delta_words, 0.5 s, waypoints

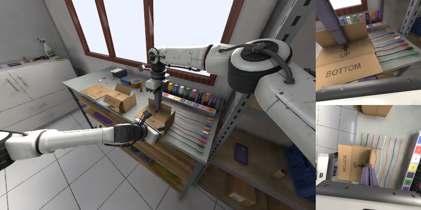R 2 356 446, 0 100 0, 56 0 83, 2. L 24 446 373, 54 60 59, 74 0 -67, 0. Base. Head -7 38. Camera 479, 0 61 79, 100 0 0

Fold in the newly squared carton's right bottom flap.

R down 8 near 1 tipaway 0 close 2 L left 10 down 2 near 9 tipleft 1
